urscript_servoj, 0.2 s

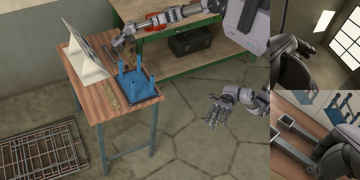R joints 8 52 42 80 -35 -37, 363 -744 15, 0 0 -100, 96 -28 0, 6, tips 15 35 125, 21 56 125, 5 56 125, -11 40 61, -27 35 58. L joints 20 9 124 158 47 -167, 627 256 480, 83 35 -43, -44 -4 -90, 96, tips 15 12 123, 26 -105 124, 5 -106 125, -16 -106 122, -40 -102 103. Torso joints 547. Base. Camera 1343 612 1569, -42 -49 -76, -77 64 1
servoj([0.1328, 0.9001, 0.7323, 1.3923, -0.6187, -0.6533]) # right
rq_move(240) # right
set_thumb([0.015, 0.035, 0.125]) # right
set_index([0.021, 0.056, 0.125]) # right
set_middle([0.005, 0.056, 0.125]) # right
set_ring([-0.011, 0.040, 0.061]) # right
set_little([-0.027, 0.035, 0.058]) # right
servoj([0.3544, 0.1550, 2.1678, 2.7572, 0.8264, -2.9067]) # left
rq_move(0) # left
set_thumb([0.015, 0.012, 0.123]) # left
set_index([0.026, -0.105, 0.124]) # left
set_middle([0.005, -0.106, 0.125]) # left
set_ring([-0.016, -0.106, 0.122]) # left
set_little([-0.040, -0.102, 0.103]) # left
set_torso([0.547])
set_base([0.000, 0.000, 0.0000])

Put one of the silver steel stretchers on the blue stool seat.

servoj([0.1307, 0.8983, 0.7344, 1.3916, -0.6161, -0.6510]) # right
rq_move(255) # right
set_thumb([0.021, 0.069, 0.108]) # right
set_index([0.020, 0.039, 0.118]) # right
set_middle([0.005, 0.039, 0.116]) # right
set_little([-0.026, 0.033, 0.060]) # right
servoj([0.3551, 0.1564, 2.1676, 2.7580, 0.8270, -2.9062]) # left
set_base([0.000, 0.000, -0.0001])
